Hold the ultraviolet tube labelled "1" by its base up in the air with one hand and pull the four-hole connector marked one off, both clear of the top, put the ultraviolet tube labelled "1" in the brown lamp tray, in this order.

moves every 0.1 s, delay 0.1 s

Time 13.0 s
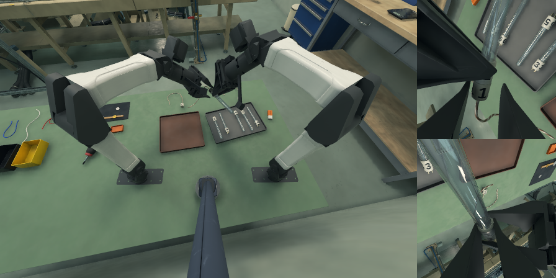C560 R508602361436574521426446461017 L504605369566570528447569451027

L501501501
hold
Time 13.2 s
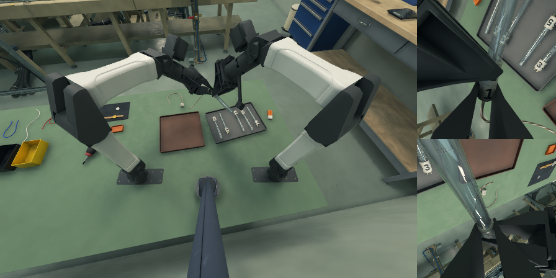C560 R507602361435573520426445461017 L504604369566570528447570451018

hold
hold
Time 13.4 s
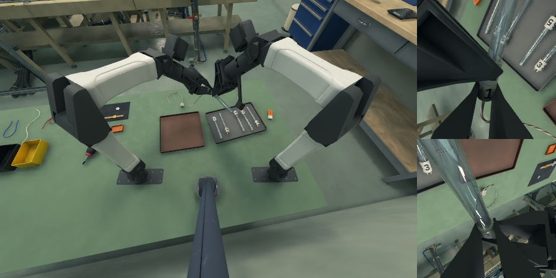C560 R507602361435573520426445461017 L504604369566570528447570451018

hold
hold
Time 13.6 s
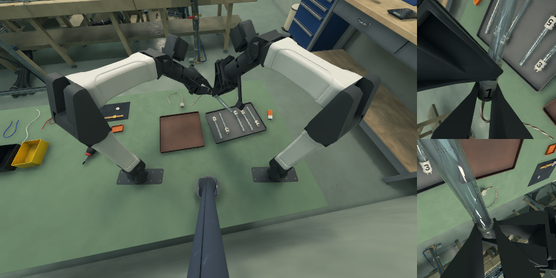C560 R507602361435573520426445461017 L504604369566570528447570451018

hold
R501500494496500499500 L497502508501497502500
